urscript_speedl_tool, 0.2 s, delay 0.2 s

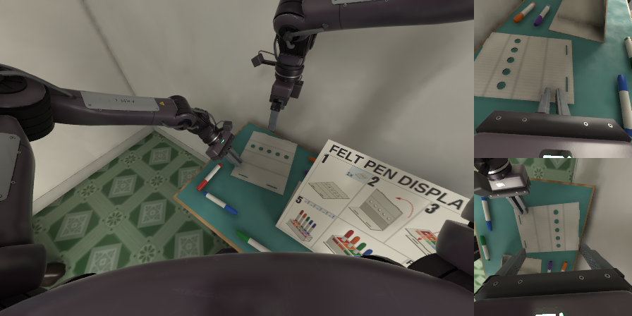R 127 340 412, -2 100 -5, 40 6 91, 110. L 4 505 345, 64 72 -27, -39 0 -92, 10. Base. Camera 534, 0 81 59, 100 0 0

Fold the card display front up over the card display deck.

speedl(in_tool([0.029, 0.080, 0.220, 0.00, 0.00, 0.00]), a=5) # right
rq_move(0) # right
speedl(in_tool([-0.001, -0.001, 0.002, 0.00, 0.00, 0.00]), a=5) # left
rq_move(232) # left
set_base([0.000, 0.000, 0.00])
